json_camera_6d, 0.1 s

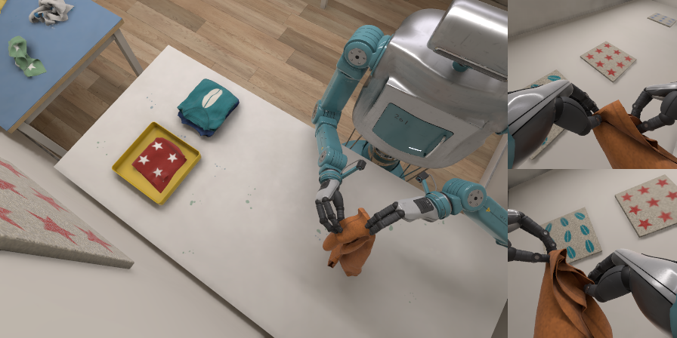R 225 154 864, 30 91 -27, -76 6 -65, 0, tips 16 43 123, 20 55 125, 5 54 124. L 283 138 782, -70 56 44, 62 17 77, 0, tips 17 -42 121, 21 -58 124, 4 -57 124. Base. Camera 1196, -5 -34 -94
{"right": {"position": [0.225, 0.154, 0.864], "rotation": [0.579, -0.401, -0.710, -0.758, 0.055, -0.649], "gripper": 0.000, "thumb": [0.016, 0.043, 0.123], "index": [0.020, 0.055, 0.125], "middle": [0.005, 0.054, 0.124]}, "left": {"position": [0.283, 0.138, 0.782], "rotation": [-0.356, -0.810, 0.465, 0.616, 0.171, 0.769], "gripper": 0.000, "thumb": [0.017, -0.042, 0.121], "index": [0.021, -0.058, 0.124], "middle": [0.004, -0.057, 0.124]}, "base": [0.000, 0.000, 0.000]}

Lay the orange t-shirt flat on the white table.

{"right": {"position": [0.218, 0.144, 0.860], "rotation": [0.676, -0.334, -0.657, -0.678, 0.068, -0.732], "gripper": 0.000, "thumb": [0.017, 0.057, 0.117], "index": [0.021, 0.044, 0.121], "middle": [0.005, 0.051, 0.123]}, "left": {"position": [0.283, 0.138, 0.782], "rotation": [-0.356, -0.810, 0.466, 0.616, 0.171, 0.769], "gripper": 0.000, "thumb": [0.017, -0.052, 0.118], "index": [0.021, -0.048, 0.120], "middle": [0.004, -0.056, 0.123]}, "base": [0.000, 0.000, 0.000]}
